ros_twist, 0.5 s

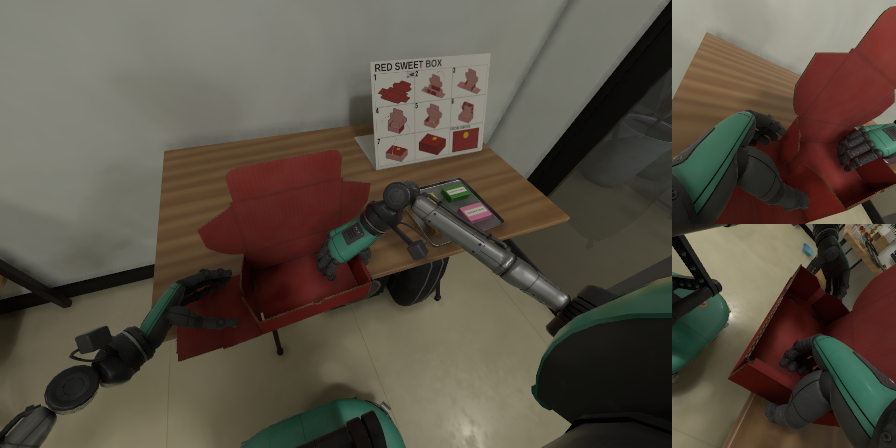R 415 -176 719, 1 -5 -100, -1 100 -5, 53, tips 15 12 124, 21 79 125, 4 81 125, -13 82 121, -27 84 109. L 411 71 757, 1 -92 -40, -100 -1 1, 85, tips 15 5 124, 21 -96 126, 4 -95 125, -12 -95 122, -28 -96 107. Base. Head -20 41. Camera 151 -28 1246, 58 -25 -77, -33 -94 6

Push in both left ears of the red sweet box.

right_twist: {linear: {x: 0.000, y: 0.000, z: 0.000}, angular: {x: 0.00, y: 0.00, z: 0.00}}
right_gripper: {position: 0.057}
right_thumb: {thumb_x: 0.000, thumb_y: 0.000, thumb_z: 0.000}
right_index: {index_x: 0.000, index_y: 0.007, index_z: 0.001}
right_middle: {middle_x: 0.000, middle_y: 0.000, middle_z: 0.000}
right_ring: {ring_x: 0.000, ring_y: 0.000, ring_z: 0.000}
right_little: {little_x: 0.000, little_y: 0.000, little_z: 0.000}
left_twist: {linear: {x: -0.009, y: -0.094, z: -0.009}, angular: {x: 0.00, y: 0.00, z: 0.04}}
left_gripper: {position: 0.087}
left_thumb: {thumb_x: 0.000, thumb_y: 0.009, thumb_z: 0.000}
left_index: {index_x: 0.000, index_y: -0.014, index_z: -0.001}
left_middle: {middle_x: 0.000, middle_y: -0.016, middle_z: 0.000}
left_ring: {ring_x: 0.000, ring_y: -0.017, ring_z: 0.000}
left_little: {little_x: 0.000, little_y: -0.012, little_z: -0.006}
cmd_vel: {linear: {x: 0.000, y: 0.000}, angular: {z: 0.000}}
head: {pan: 0.00, tilt: 0.00}
